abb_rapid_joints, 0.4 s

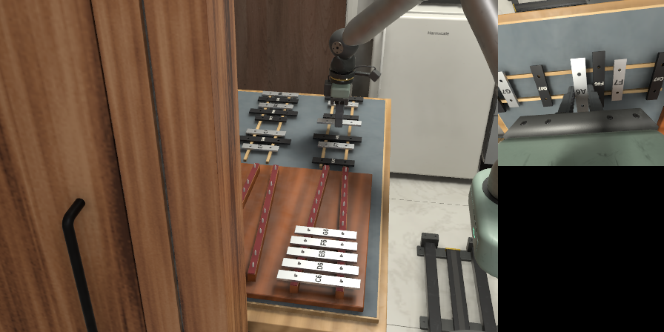R joints 41 32 14 104 -10 45 -23, 482 -252 918, 0 0 -100, -3 100 0, 24. Torso joints 514. Base. Camera 359 1256 1714, 21 -82 -53, -97 -23 -3
MoveAbsJ [40.8,31.7,14.2,104.3,-10.3,45.0,-22.9], vmax, fine, tool0;
g_MoveTo 23.6;
Set_torso [514.2];
Set_base [0.0,0.0,0.0];

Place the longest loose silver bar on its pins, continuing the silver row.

MoveAbsJ [36.2,23.9,15.8,108.6,-8.4,48.4,-17.7], vmax, fine, tool0;
g_MoveTo 20.7;
